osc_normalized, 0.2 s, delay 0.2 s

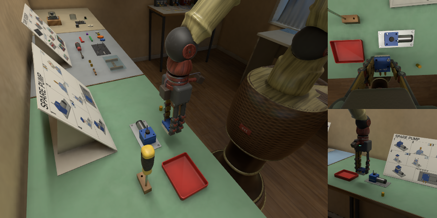R 563 -92 97, 0 -1 -100, -6 -100 1, 47. Camera 835 240 533, -44 -62 -66, -85 53 6

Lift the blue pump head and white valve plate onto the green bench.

[0.002, 0.000, -0.156, 0.000, 0.000, 0.000, 0.43]
